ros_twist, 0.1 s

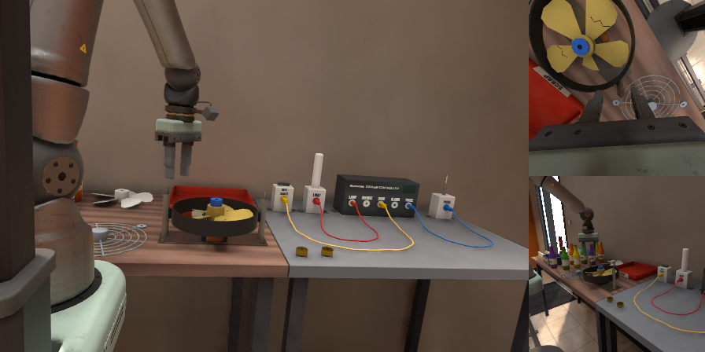R 397 -160 964, 0 0 -100, -82 57 0, 44. Base. Camera -460 -207 1130, 97 -18 -18, -17 -98 9

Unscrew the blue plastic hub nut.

twist: {linear: {x: 0.014, y: -0.160, z: -0.008}, angular: {x: 0.04, y: 0.01, z: -1.90}}
gripper: {position: 0.044}
cmd_vel: {linear: {x: 0.000, y: 0.000}, angular: {z: 0.00}}
